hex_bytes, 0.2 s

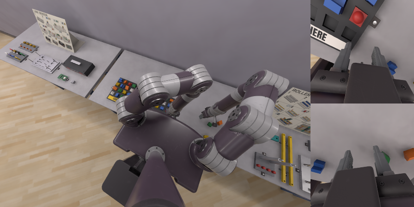R 392 816 203, 0 100 1, 99 0 17, 48. L 123 816 212, -1 100 2, 100 1 -4, 48. Base. Camera 888, 0 93 36, 100 0 0

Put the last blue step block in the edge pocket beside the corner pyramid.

66C9C87FC8018137097C06BC9DE7FC7EF7E396D7BF800800800
